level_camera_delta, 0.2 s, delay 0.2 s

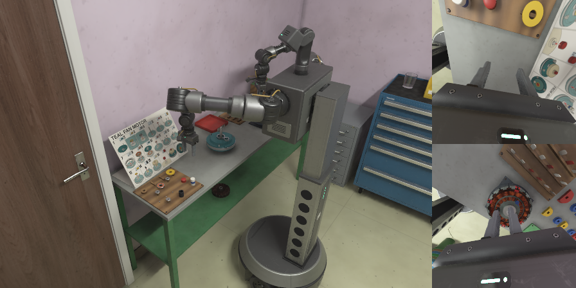R 286 936 1962, 0 100 -1, -18 1 98, 19. L -148 1016 1467, 1 100 1, -78 0 63, 56. Base. Camera 1121, 0 55 84, 100 0 0

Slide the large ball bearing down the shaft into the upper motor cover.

R500500500 L438518423500531500500 B500500500
